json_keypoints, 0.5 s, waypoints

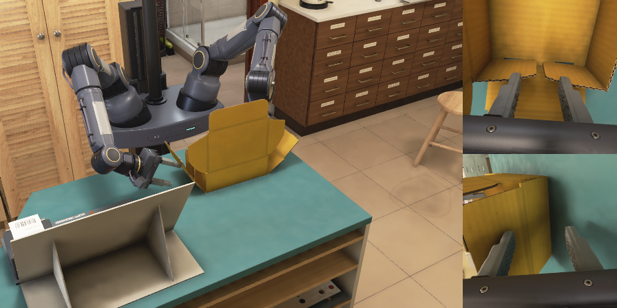R 541 -165 948, -1 87 -50, 1 -50 -87, 57. L 519 145 961, -1 1 -100, -100 0 1, 42. Base. Camera 1795 -643 1884, -74 40 -54, 47 88 2
{"right": {"points": [541.3, -269.0, 1007.0, 540.3, -145.8, 980.8, 541.0, -183.8, 914.2]}, "left": {"points": [520.8, 143.9, 1080.7, 488.2, 145.0, 961.1, 550.5, 145.1, 960.4]}, "base": [0.0, 0.0, 0.000]}

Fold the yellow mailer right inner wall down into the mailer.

{"right": {"points": [541.6, -264.0, 1008.9, 540.6, -140.8, 982.6, 541.2, -178.9, 916.0]}, "left": {"points": [518.0, 144.0, 1065.8, 486.0, 144.7, 945.7, 550.7, 145.0, 945.9]}, "base": [0.0, 0.1, 0.000]}
